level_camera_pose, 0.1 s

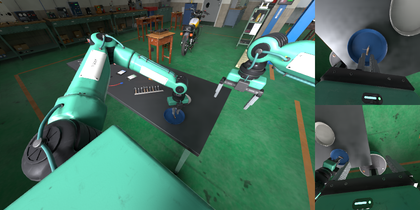R 319 316 333, 0 100 0, 78 0 -62, 110. L 113 510 424, 1 100 -1, 98 -1 19, 14. Camera 568, 0 72 69, 100 0 0
R580579333500600500578500438110 L528627356501600499598499519014

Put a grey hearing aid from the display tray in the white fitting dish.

L525622364501600500598499519014
